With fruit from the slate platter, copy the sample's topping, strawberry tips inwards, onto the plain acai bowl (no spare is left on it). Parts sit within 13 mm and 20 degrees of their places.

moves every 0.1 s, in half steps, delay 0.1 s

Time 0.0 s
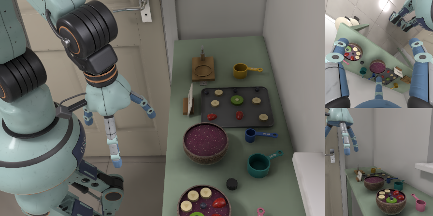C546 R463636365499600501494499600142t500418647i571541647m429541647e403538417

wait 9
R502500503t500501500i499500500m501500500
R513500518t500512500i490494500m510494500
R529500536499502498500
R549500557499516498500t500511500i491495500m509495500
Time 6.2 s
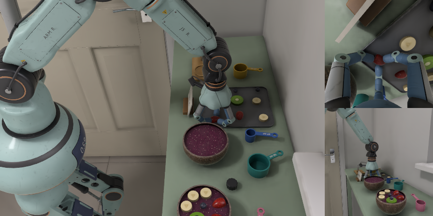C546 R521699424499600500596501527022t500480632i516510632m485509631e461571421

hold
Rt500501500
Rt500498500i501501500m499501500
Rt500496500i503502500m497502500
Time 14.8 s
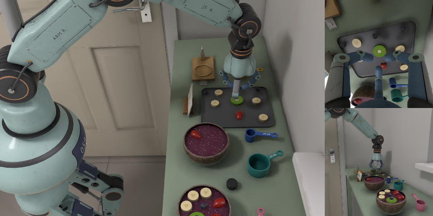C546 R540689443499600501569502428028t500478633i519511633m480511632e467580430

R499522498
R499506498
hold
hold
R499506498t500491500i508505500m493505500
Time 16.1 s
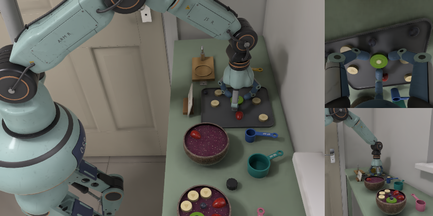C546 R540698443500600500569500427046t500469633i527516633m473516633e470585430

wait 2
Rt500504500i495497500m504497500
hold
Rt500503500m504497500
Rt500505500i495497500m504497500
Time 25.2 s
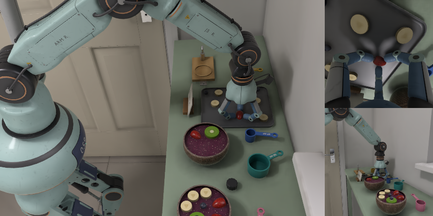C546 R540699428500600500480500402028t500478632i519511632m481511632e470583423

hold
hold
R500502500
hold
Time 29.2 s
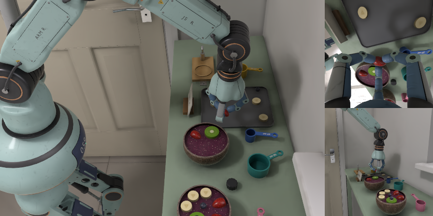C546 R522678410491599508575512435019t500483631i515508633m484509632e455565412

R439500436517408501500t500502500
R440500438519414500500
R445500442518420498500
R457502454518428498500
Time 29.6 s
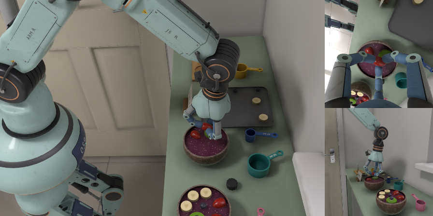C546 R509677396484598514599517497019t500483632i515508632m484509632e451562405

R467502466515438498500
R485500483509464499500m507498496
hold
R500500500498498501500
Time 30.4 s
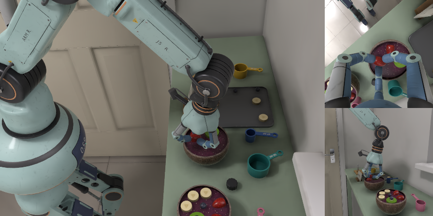C546 R503678390480597516593514534019t500483632i515508632m484509632e451562402

R494534499
R497520499500502500500
R500510500
R500504500
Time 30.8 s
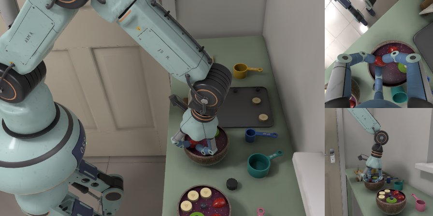C546 R502684390480597516594515530019t500483632i515508632m484509632e453564401

hold
hold
hold
Rt500501500i493498496
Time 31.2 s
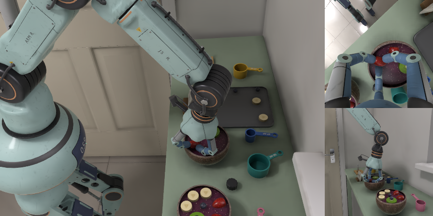C546 R502684390480597516594515530019t500484631i515509632m484509632e453564401

Rt500500501i497499498m503499498
Rt500499500i501500500m499500500
Rt500497500i503501500m497501500
Rt500496500i503502500m497502500
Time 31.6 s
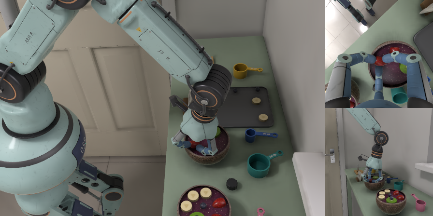C546 R502684390480597516594515530019t500484631i516509632m484509632e453564401

Ri503502500
Rt500497501m499501500
hold
R500500500t500497501
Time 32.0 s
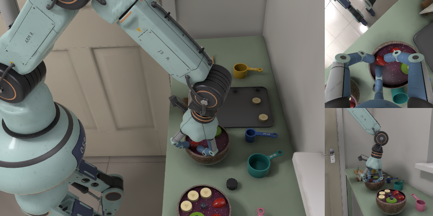C546 R502684390480597516594515530026t500481631i519511632m481511632e453564401

R501490506
R504476514t500498502
R516476542500488496500
R529484574500474488500
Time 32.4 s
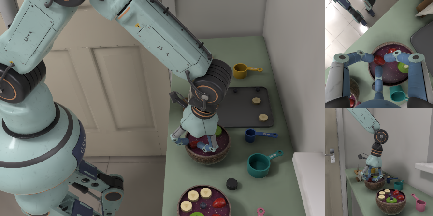C546 R504681394481597516593513533027t500478632i519511632m481511632e452563404

R535494591499466487500
R536498596499466487500
R536498593499466487500t500499500
R537500595499464487500
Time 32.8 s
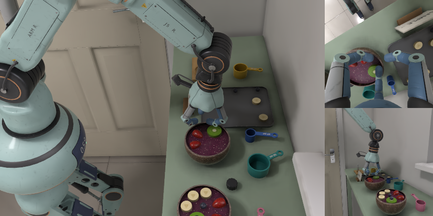C546 R511680414487599510583505556027t500478633i519511632m481511632e452562414

R536502593497464488500
R536506593497464488500
R535524587497464488500
R532542579495464489500
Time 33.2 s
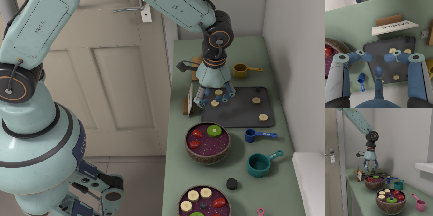C546 R519682434494600505565501576028t500477633i519511632m481511632e455565424

R521550553494466490500
R510550527494466490500
R501534509497476492500
hold
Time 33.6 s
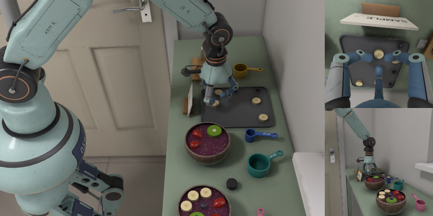C546 R522692441499600500545500589028t500477633i519511632m481511632e459569429

hold
hold
hold
R500518500t500499500i502501500m498501500
R500536500
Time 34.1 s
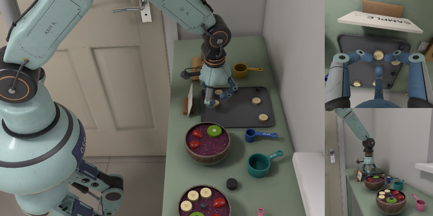C546 R522692441500600500545500589028t500477633i519511632m481511632e460570429

R502534499
R500522500
hold
R500502500
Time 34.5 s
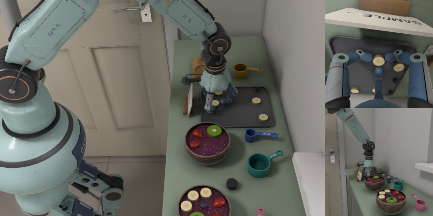C546 R522698441500600500545500589031t500477633i521512632m479512632e462573429

hold
hold
Rt500499500
hold
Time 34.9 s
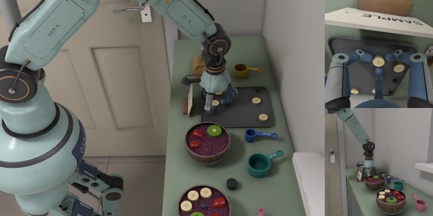C546 R522698441500600500545500589031t500477632i521512632m479512632e462573429

Rt500505500i496498500m504498500
hold
hold
Rt500503500i496498500m504498500
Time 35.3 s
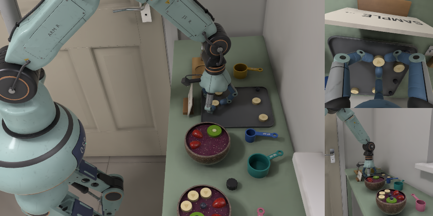C546 R522698441500600500545500589024t500480632i518510632m482511632e462573429

Rt500498500i499500500m500499500
Rt500500499i497498498m503498498
Rt500501499
Rt500503499i496498498m504498498
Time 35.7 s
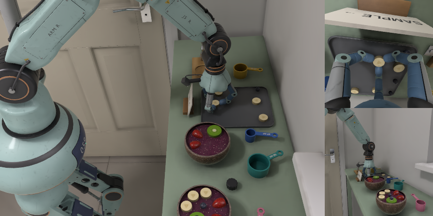C546 R522698441500600500545500589023t500480632i517510632m483509632e462573429

hold
hold
R499476498
R499452494499496498500
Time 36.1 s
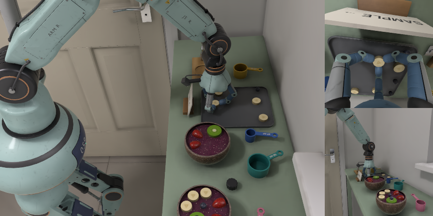C546 R522698441500600500545500589022t500481632i516509632m483509632e461572429

R498428473497484495500
R496420448497470492500
R497432422496458490500
R495454404494450487500
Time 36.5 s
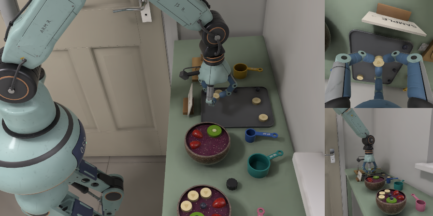C546 R522683433505600499530499595021t500481632i516509632m484509632e452562424

R496474394492448486500
R496486392490448487500
R495496390488448489500
R495500393487450487500
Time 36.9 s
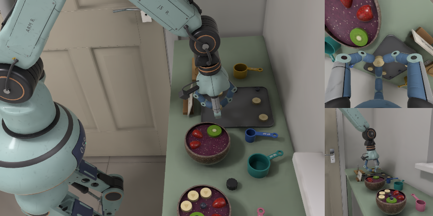C546 R522678410515599498492503600021t500481632i516509632m484509632e446557415

R495500409488456489500
R497500431488462491500
R499500461492478495500
R500500486496492498500
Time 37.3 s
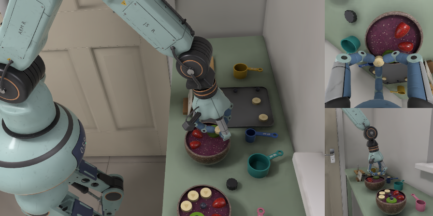C546 R521678392523597496463512592021t500481632i516509632m484509632e444556409

hold
hold
R502520503
R505538504
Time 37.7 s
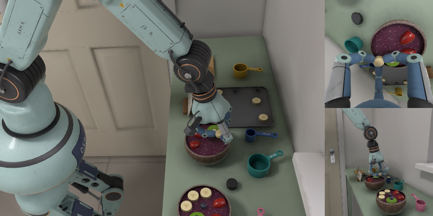C546 R521678392524597496462513592021t500481632i516509632m484509632e445556409

R505536504
R503522501
R500512500
hold
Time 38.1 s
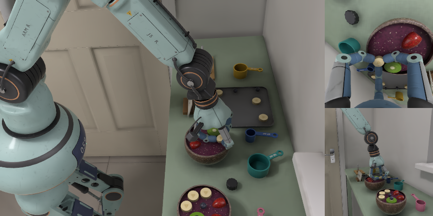C546 R522685392524597496462513592021t500481632i516509632m484509632e449559408

hold
hold
R500500500
hold
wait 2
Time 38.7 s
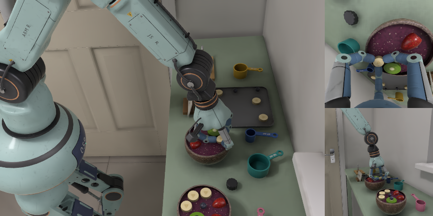C546 R522684392524597496462513592021t500481632i516509632m484509632e449559408

Ri498500500m502499499
Rt500501500i499500500m501500500
Rt500499500i501500500m499500500
Rt500497500i503501500m497501500
hold
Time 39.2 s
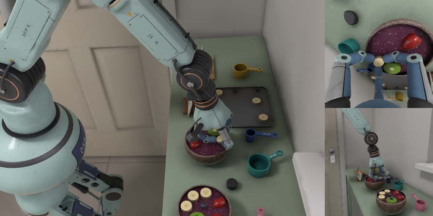C546 R522684392524597496462513592022t500481632i516509632m483509632e449559408

hold
hold
Ri501501500
R500500500i502501500
R506486506i502502500
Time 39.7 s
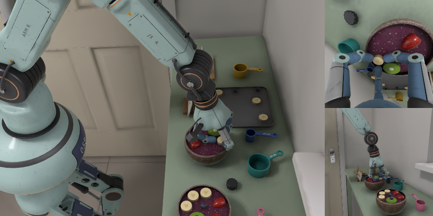C546 R522684392524597496462513592026t500478632i518510631m480510632e449559408

R515472512
R542474533501500506500i501501501m500501500
R570490556502500511500t500499500
R585500569503500512500
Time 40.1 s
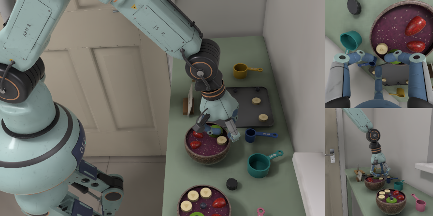C546 R530680399520598497461511592028t500478632i520512632m481511632e452561411

R587500573503500512500
R584500571503500512500
R583502569503500512500
R576516561502500511500
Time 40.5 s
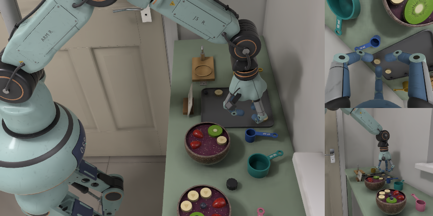C546 R548680415510599498461506592029t500477632i520512632m481511632e465576417

R565534552502500511500
R542550530502500511500
R519556512504500510500
R504536500503500505500
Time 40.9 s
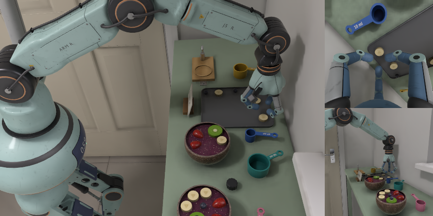C546 R557690422501600499461501592029t500477632i520512632m481511632e475594420

R499514498
R500500500500500500500
hold
hold
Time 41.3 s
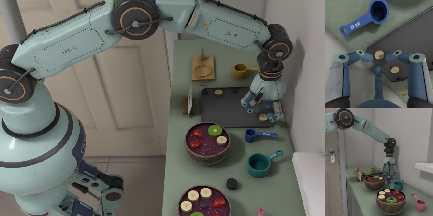C546 R557692422500600500461500592029t500477632i520512632m481511632e476596420

R497518499t500499500i501500500m499501500
R497534499
R497534499
R500522500
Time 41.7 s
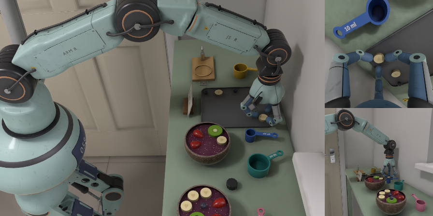C546 R557697422500600500461500592031t500477632i521512632m480512632e477598420

hold
R500502500
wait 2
Rt500505500i496498500m504498500
hold
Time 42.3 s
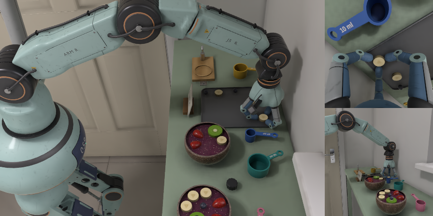C546 R557698422500600500461500592031t500477632i521512632m480512632e477599420

Ri496498500m504498500
Rt500503500i496498500m504497500
Rt500499500i499500499m501499499
Rt500501499i496498498m503498498
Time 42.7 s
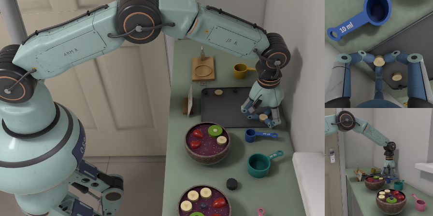C546 R557698422500600500461500592022t500481633i517510633m483510633e477599420

R499490498
R497468499t500503499m504498498
R488442491t500502499
R468426475496500500500
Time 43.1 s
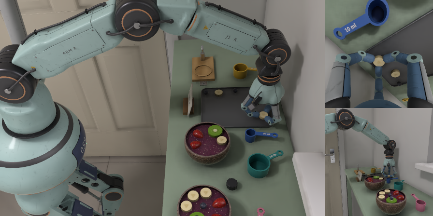C546 R556692421500600500461500592021t500481632i516509632m484509632e475594420

R448428457492500503500
R431444446492500503500i497498498
R422464438492500503500
R418478436492500503500
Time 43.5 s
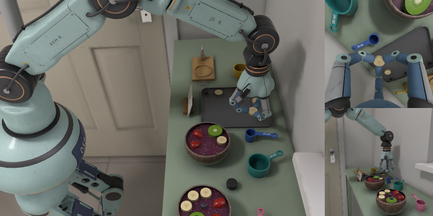C546 R542680410499600495461505592021t500481632i516509632m484509632e465576416

R416488432492500503500
R414496433492500503500
R417498434491500505500
R416500432491500505500
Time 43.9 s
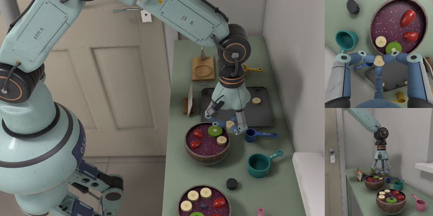C546 R523678395498599489460509591021t500481632i516509632m484509632e454564412

R425502440492500503500
R438500454492500503500
R460500470493500504500
R484500486
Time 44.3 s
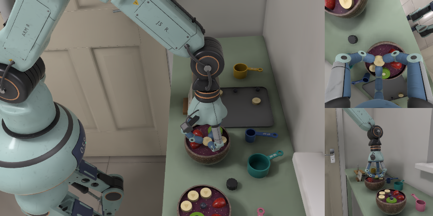C546 R511678385497599484460513591021t500481632i516509632m484509632e448559409

R498500497498500501500
hold
hold
R500520500
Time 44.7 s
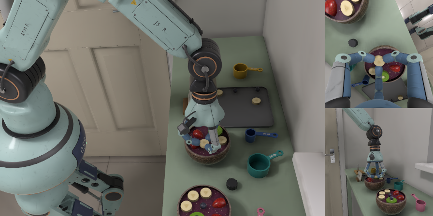C546 R510678384496599483460514591021t500481632i516509632m484509632e447558409

R501538502
R501536502
R501522502
R498512501
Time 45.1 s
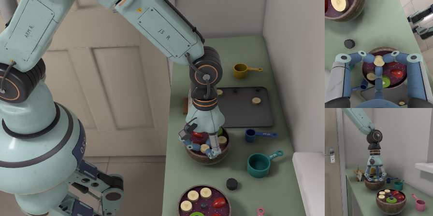C546 R510684384496598483460514591021t500481632i516509632m484509632e451561408

hold
hold
Ri499499500m501499500
Rt500499500i499500500m501500500
Rt500498500i502501500m498501500
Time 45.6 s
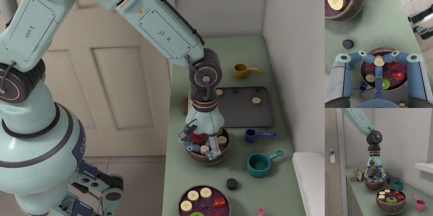C546 R510685385496598483460514591021t500481632i517509632m484509632e451561408

Rt500497500i502501500m498501500
hold
Ri501501500
Rt500498501m499501500
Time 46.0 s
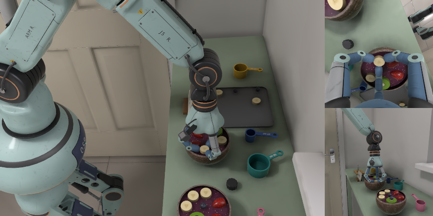C546 R510685385496598483460514591024t500480631i518510632m483510632e451561408

hold
R504490502t500497501m498501500
R509474511m499501500
R524472532502502499500t500499501
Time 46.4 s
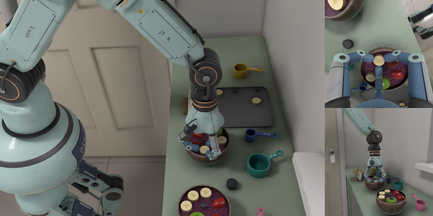C546 R510683385496598483460514591027t500478632i519510632m481511632e450560409

R550484561503504498500i501501500
R567496581506506499500m499500500
R573500587506506499500
R571500588508506497500
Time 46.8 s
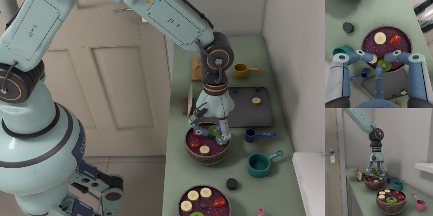C546 R521680399496599486463512592028t500477633i519511632m481511632e455565415

R570500586508506497500
R569500584507508496500
R570500586507508496500
R571500588508506497500
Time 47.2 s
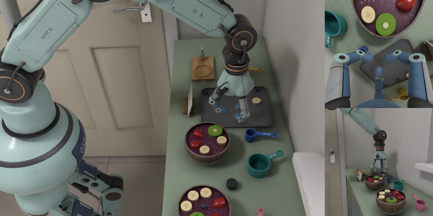C546 R536680417498600491468508595029t500477633i520511632m480511632e464574421

R571500585508506497500
R566510579508506497500
R559526572507506496500
R543544551507506496500
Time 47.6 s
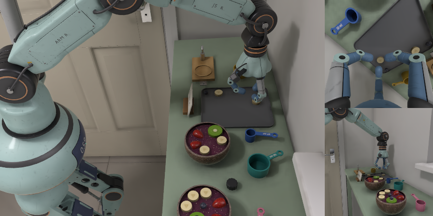C546 R551682435498600496473504596029t500477633i520511632m480511632e472588428

R522558524508506497500
R506550506506506499500
R502524499
hold
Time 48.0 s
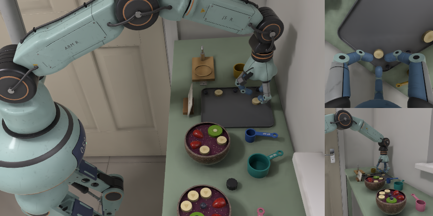C546 R555692441499600500477500597029t500477633i520511632m480511632e475596429

hold
R499518498t500499500i501501500m499501500
R499534498
R499534498
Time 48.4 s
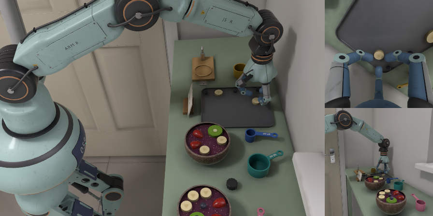C546 R555693441500600500477500597029t500477633i520511632m480511632e476596429

R499522498
R500510500
hold
hold
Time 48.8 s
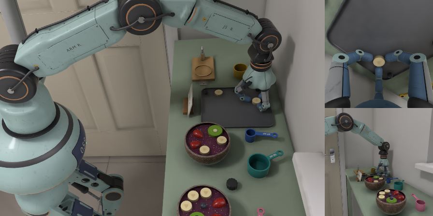C546 R555699440500600500477500597031t500476633i521512632m479512632e477599429

hold
Rt500505500i496497500m504498500
hold
Rt500505500m504498500
Rt500504500i496498500m504498500
